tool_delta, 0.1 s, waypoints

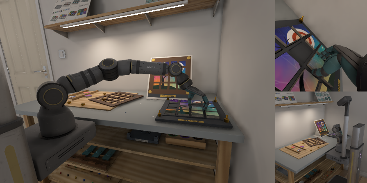R 279 240 637, 1 100 0, 93 0 -36, 43, tips 13 10 105, 18 66 105, 4 66 105. Base. Camera 273, -1 22 98, 100 6 0

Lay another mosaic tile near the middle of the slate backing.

R500500500500500500485t499500500i501500500m500501500 B500501500
